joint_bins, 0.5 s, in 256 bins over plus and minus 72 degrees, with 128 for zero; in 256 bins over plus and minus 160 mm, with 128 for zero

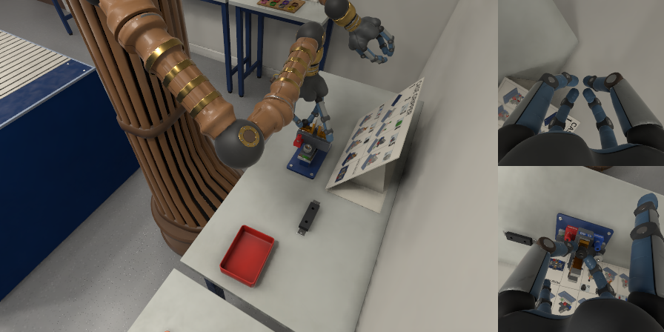R joints 22 57 -94 116 50 -106 34, 502 45 161, 13 -9 -99, 56 83 0, 23, tips 0 -22 178, 127 0 172, 1 21 178, -124 0 173. L joints 84 75 -115 127 9 -67 -27, 674 459 238, 75 27 -60, -11 95 29, 19, tips 0 19 179, 20 0 179, 0 -19 179, -19 0 179. Torso joints 506. Base. Camera 654 -721 845, -27 57 -78, 90 43 0

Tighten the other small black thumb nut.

136 145 113 136 136 158 44 36 128 126 128 135 128 123 128 130 128 116 128 119 128 128 128 128 128 128 128 25 128 128 128 128 128 128 128 128 128 128 128 128 127 128 128 128
